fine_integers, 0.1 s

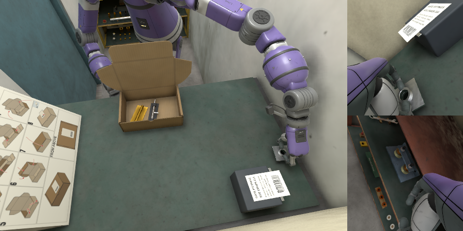R 311 -101 575, 0 -33 -94, 50 82 -28, 16, tips 17 25 106, 17 69 108, 6 44 74, -10 40 66. L 429 720 885, -4 5 -100, -90 -44 2, 12, tips 17 -28 106, 18 -65 107, 7 -43 64, -10 -42 56. Base. Camera 791 442 1557, -49 -20 -85, -34 94 -3
31054,-10122,57492,7744,29101,-4924,1592,1706,2533,10639,1697,6880,10801,644,4369,7378,-1027,3982,6616,42907,72002,88526,-26488,16458,1006,1163,1701,-2776,10639,1823,-6549,10723,657,-4328,6410,-987,-4177,5632,0,0,0

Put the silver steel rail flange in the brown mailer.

31012,-10132,57491,7744,29093,-4919,1571,1700,2551,10638,1646,6872,10800,645,4377,7368,-1029,3982,6625,42837,67675,91706,-25291,18670,1042,0,1783,-3652,10255,1967,-5557,10291,657,-4428,6350,-986,-4225,5596,-7,-10,2
